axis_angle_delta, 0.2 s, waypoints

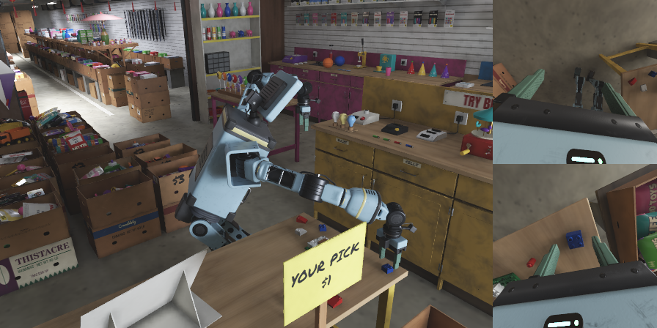R 582 -587 48, 1 0 -100, 34 -94 0, 62. L 433 248 362, 1 0 -100, 0 -100 0, 110. Base. Camera -44 -1762 984, 7 92 -38, 100 -9 -4

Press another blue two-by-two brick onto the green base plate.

right position: -0.2 -0.1 -1.7; rotation: 0.18 0.87 -0.46 0.3; gripper: 4.5
left position: 0.0 0.0 0.0
base: 0.0 0.0 0.0
